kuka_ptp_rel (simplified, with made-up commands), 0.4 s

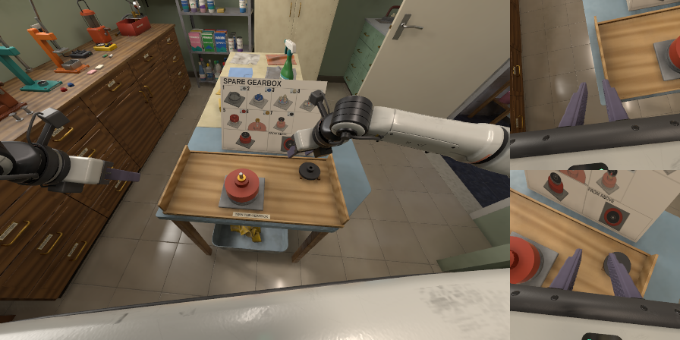R joints 74 51 -82 117 -126 75 60, 525 -190 159, 49 7 -87, 14 -99 0, 50. L joints 47 82 -50 130 -113 67 37, 451 318 189, 49 -11 -87, -21 -98 0, 30. Torso joints 391. Base. Head -5 52. Camera 144 -7 573, 61 -6 -79, -9 -100 0

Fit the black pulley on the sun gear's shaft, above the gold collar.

R: PTP_REL {A1 -6.40, A2 4.32, A3 -0.94, A4 -4.97, A5 -6.25, A6 -6.04, A7 3.48}
L: PTP_REL {A1 -0.01, A2 0.05, A3 0.00, A4 0.05, A5 -0.01, A6 -0.03, A7 0.03}
